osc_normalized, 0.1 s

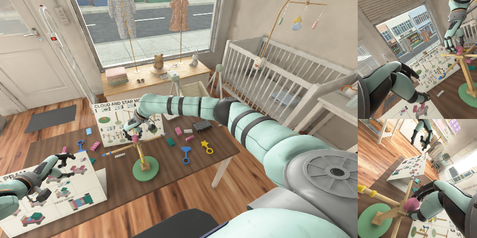R 513 -14 325, 0 -1 -100, 29 96 -1, 25, tips 12 16 104, 21 54 106, 5 54 105. L 448 220 362, 23 -37 -90, -92 21 -32, 28, tips 12 -11 105, 13 -67 105, 5 -37 62. Base. Head -25 46. Camera 67 -32 859, 63 -29 -72, -42 -91 0

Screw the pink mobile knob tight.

[0.000, 0.000, 0.000, -0.006, 0.003, -0.286, 0.74, 0.000, 0.000, 0.000, 0.000, 0.000, 0.000, 0.000, 0.000, 0.000, 0.000, 0.000, 0.000, 0.000, 0.000, 0.000, 0.29, 0.000, 0.000, 0.000, 0.000, 0.000, 0.000, 0.000, 0.000, 0.000, 0.000, 0.000, 0.000, 0.000, 0.000]
